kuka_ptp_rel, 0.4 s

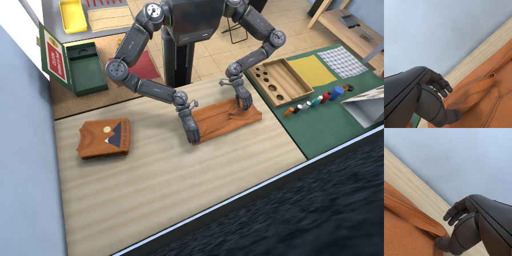R joints 59 53 -84 108 -5 -54 90, 601 -204 31, 51 0 -86, 86 0 51, 32, tips 13 17 104, 18 62 106, 4 61 105, -11 60 103, -24 61 92. L joints 67 42 -99 120 -6 -79 98, 533 103 39, 50 0 -87, -87 -1 -50, 33, tips 13 -17 104, 18 -62 105, 3 -61 105, -11 -60 102, -23 -62 92. Torso joints 635. Base. Camera 907 -431 819, -40 26 -88, 41 91 8

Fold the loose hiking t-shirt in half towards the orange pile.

R: PTP_REL {A1 6.80, A2 -0.90, A3 -2.40, A4 -1.91, A5 19.94, A6 -1.22, A7 -10.18}
R: GRIP(32.7)
R: SET_index({index_x 0.2, index_y -1.2, index_z -0.9})
R: SET_ring({ring_x 0.9, ring_y 1.3, ring_z -0.6})
R: SET_little({little_x 0.4, little_y 1.2, little_z 0.0})
L: PTP_REL {A1 2.58, A2 -0.20, A3 3.04, A4 -1.12, A5 16.53, A6 1.52, A7 -5.89}
L: GRIP(31.8)
L: SET_thumb({thumb_x 0.1, thumb_y -1.1, thumb_z 0.1})
L: SET_index({index_x 0.0, index_y 1.6, index_z 0.3})
L: SET_ring({ring_x 0.9, ring_y -1.4, ring_z -0.6})
L: SET_little({little_x 0.5, little_y -1.0, little_z 0.4})
